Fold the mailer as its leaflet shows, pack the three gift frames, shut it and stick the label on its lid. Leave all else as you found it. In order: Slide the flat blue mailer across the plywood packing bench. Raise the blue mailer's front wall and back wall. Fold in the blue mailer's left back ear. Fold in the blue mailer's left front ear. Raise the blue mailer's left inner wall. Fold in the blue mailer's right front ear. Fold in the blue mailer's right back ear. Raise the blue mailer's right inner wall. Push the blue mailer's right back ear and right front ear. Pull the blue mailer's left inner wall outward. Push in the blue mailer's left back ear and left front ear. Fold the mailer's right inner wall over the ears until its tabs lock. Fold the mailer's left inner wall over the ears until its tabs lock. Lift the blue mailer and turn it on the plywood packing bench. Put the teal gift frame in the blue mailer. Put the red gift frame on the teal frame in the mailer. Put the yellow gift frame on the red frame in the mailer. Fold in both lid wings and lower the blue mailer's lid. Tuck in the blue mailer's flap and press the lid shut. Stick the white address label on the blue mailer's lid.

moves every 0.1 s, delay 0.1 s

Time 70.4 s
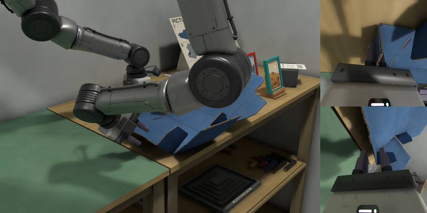C522 R487608471558568544555427541030e529550416 L481617546500600499561499421003e418534508

hold
R508509506
R515517511
R519521514
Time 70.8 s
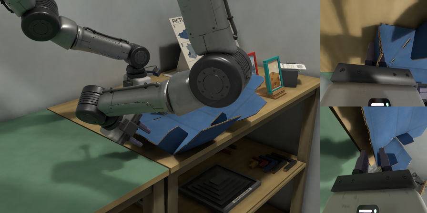C522 R490611474558568544555427541030e530550417 L481617545500600500561499421003e418534508

R517520513500500500470
R512514509
R506507505
R502503502
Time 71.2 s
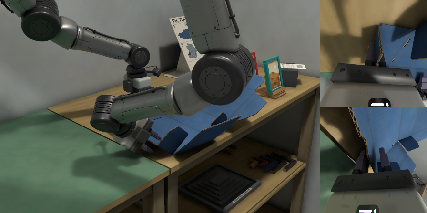C522 R495617477558568544555427541030e531549419 L481617545500600500561499421003e418534508

hold
hold
hold
hold
